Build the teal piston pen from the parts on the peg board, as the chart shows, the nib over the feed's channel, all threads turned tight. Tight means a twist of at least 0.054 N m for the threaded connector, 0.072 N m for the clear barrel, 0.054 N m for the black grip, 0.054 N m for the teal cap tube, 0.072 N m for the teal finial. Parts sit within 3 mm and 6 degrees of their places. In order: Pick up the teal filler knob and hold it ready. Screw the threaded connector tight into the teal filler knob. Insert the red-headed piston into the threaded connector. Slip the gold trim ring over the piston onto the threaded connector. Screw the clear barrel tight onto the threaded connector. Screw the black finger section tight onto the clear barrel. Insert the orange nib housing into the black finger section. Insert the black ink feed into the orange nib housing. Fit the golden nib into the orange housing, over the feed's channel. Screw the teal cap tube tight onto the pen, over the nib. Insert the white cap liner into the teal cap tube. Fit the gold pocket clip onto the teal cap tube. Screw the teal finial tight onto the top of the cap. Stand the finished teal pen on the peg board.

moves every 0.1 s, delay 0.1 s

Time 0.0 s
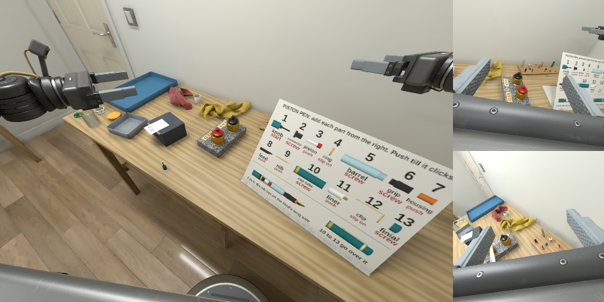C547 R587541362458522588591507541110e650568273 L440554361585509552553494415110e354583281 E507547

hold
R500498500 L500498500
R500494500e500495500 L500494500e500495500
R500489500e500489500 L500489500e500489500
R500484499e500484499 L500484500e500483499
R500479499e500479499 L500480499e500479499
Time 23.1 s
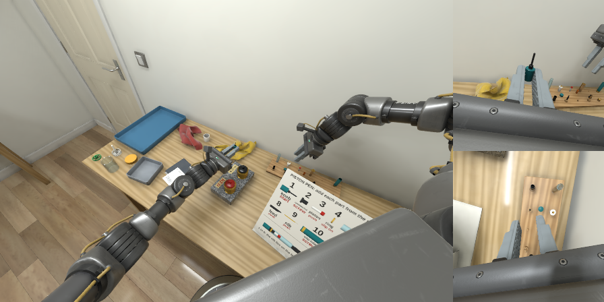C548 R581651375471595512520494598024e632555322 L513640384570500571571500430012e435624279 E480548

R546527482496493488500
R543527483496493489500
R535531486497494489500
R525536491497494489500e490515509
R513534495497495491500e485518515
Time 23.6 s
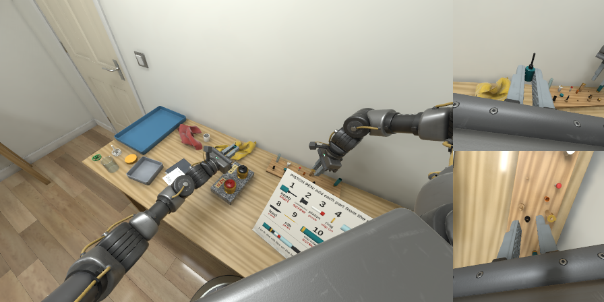C548 R604666366490599504507497600024e633558321 L513640384570500571571501430012e435624279 E480548

R505527498498496493500e486515513
R501514499499498496500
R500504499
hold
hold
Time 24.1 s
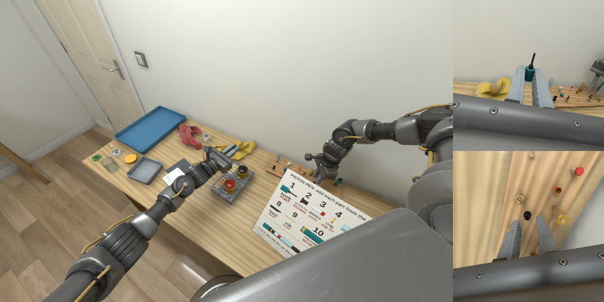C548 R608678365500600500501500600024e628564326 L513640384570500571571500430012e435624279 E480548

hold
hold
R499499501
hold
hold
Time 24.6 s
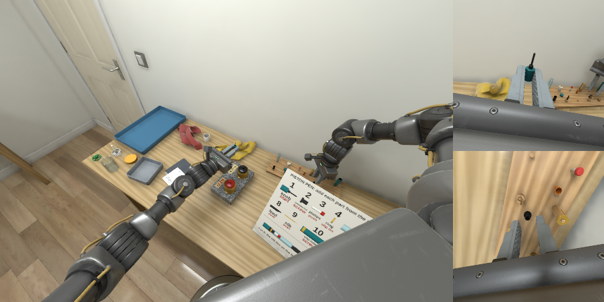C548 R608677365500600500501500600024e628564326 L513640384570500571571500430012e435624279 E480548

R500500500
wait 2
R500508499
R500516498
R500517498
R500512499
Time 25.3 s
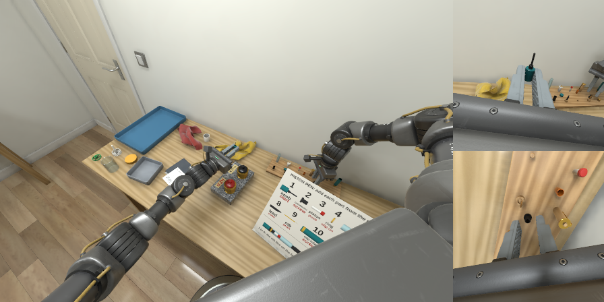C548 R608681365500600500501500600024e627566327 L513640384570500571571500430012e435624279 E480548

R500506499
hold
hold
hold
hold
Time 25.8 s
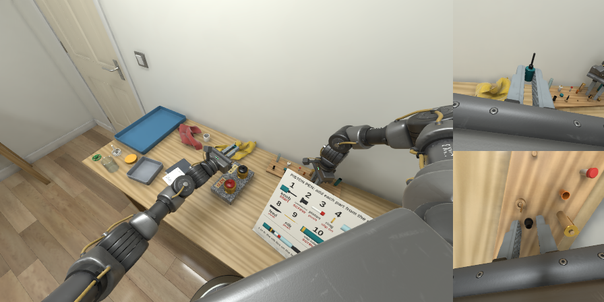C548 R608684364500600500501500600024e625568327 L513640384570500571571500430012e435624279 E480548

hold
hold
hold
R500500500500500500476
hold
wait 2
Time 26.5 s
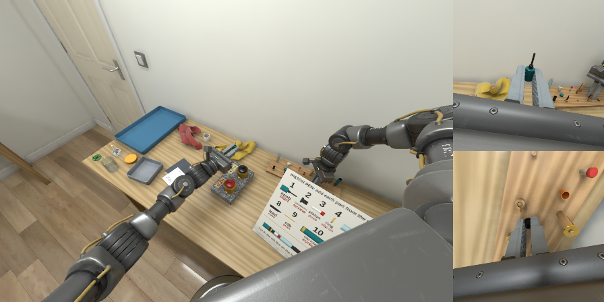C548 R608684364500600500501500600009e625568327 L513640384570500571571500430012e435624279 E480548

hold
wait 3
R500486499
R500471500
R497457501
R492452502500499500500
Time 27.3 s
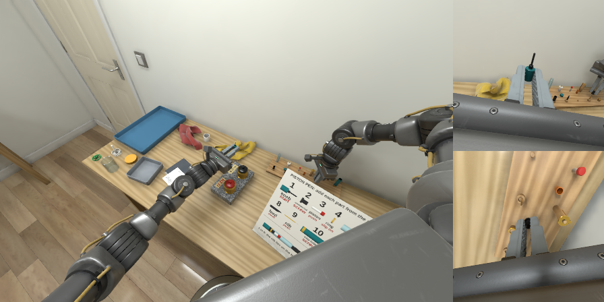C548 R608676364500600500501500600008e628565325 L513640384570500571571500430012e435624279 E480548

R478455508500495500500
R464464514499491500500
R455470518499489499500e477486523
R454472518500489499500e474484525
R454472517500489500500
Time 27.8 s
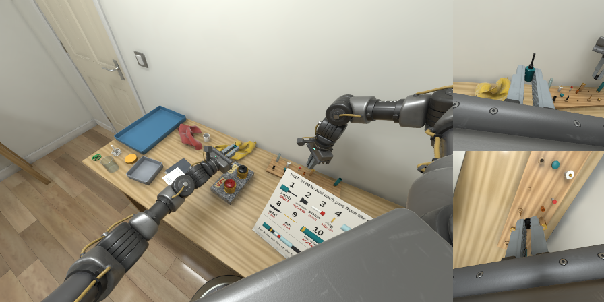C548 R590654371500600500486500599008e623554331 L513640383570500571571500430012e435624279 E480548

R455473516500489500500
R454473516500488500500
R453473516500488500500
R452474515499488500500
R452475513499488500500
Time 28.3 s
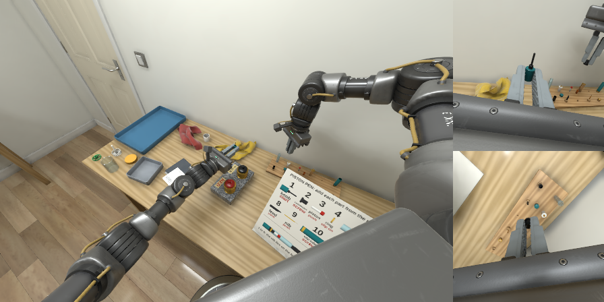C548 R565640380500600500465500594008e606547343 L513640384570500571571500430012e435624279 E480548

R450477508500489500500
R449479504501490500500e459479514
R449482501500490500500e458479512
R447483500500490501500e458483510
R446486499500489501500
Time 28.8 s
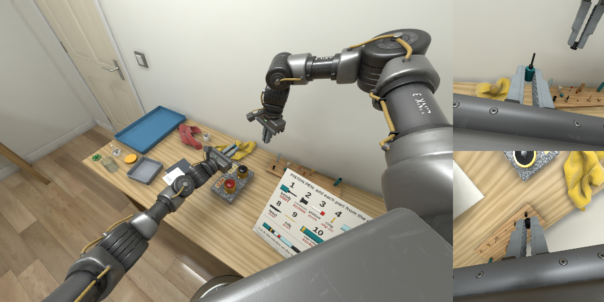C548 R538629382500600500447500585008e584538350 L513640384570500571571500430012e435624279 E480548

R445487499500488500500
R448489498500489500500
R453492499500490500500
R468503499500492500500
R484513499500494501500
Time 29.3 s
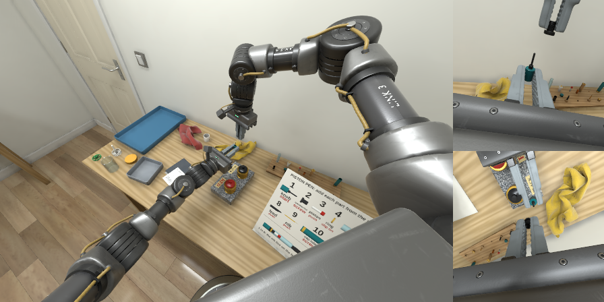C548 R513625382501600500432501573008e562535353 L513640384570500571571500430012e436624279 E480548

R496511500500496501500
R500504501
hold
hold
hold
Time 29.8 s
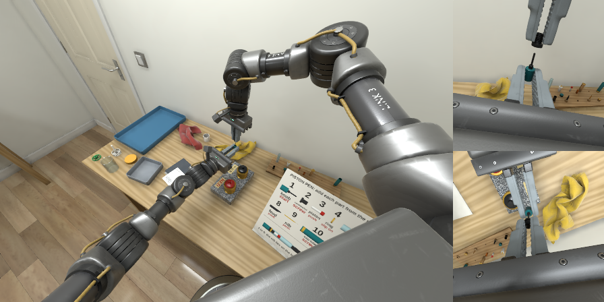C548 R511628382500600500430500571008e560537353 L513640384570500571571500430012e435624279 E480548

hold
R501502500501496500500
R501504500501492500500
R500506500500490500500
R499507499500489500500
